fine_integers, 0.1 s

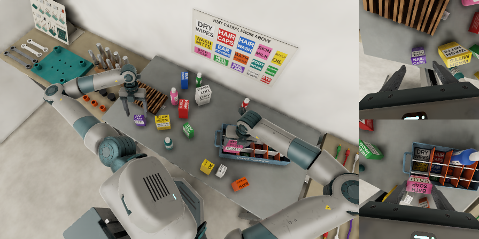R 495 -31 970, 0 -1 -100, 62 -78 0, 79. L 261 460 926, -26 -23 -94, 67 -74 0, 92. Base. Camera 116 -85 1890, 27 33 -90, 73 -68 -3
49530,-3141,96986,29612,10311,-51,7880,26058,45981,92575,27753,10715,-4954,9201,0,0,0

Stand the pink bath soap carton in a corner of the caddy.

49538,-3014,96608,29622,10385,-2,7611,26097,45966,92575,27798,10755,-4882,8901,1,-1,4
